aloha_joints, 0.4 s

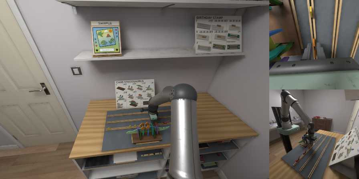R joints 20 47 17 95 -20 41 -83, 590 -73 882, 0 0 -100, 100 0 0, 15. Torso joints 571. Base. Camera 21 139 1603, 83 -10 -55, -12 -99 0
[0.347, 0.818, 0.301, 1.663, -0.340, 0.710, -1.446, 0.14, 0.571, 0.000, 0.000, 0.000]

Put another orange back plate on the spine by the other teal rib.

[0.342, 0.843, 0.293, 1.661, -0.348, 0.687, -1.441, 0.14, 0.571, 0.000, 0.000, 0.000]
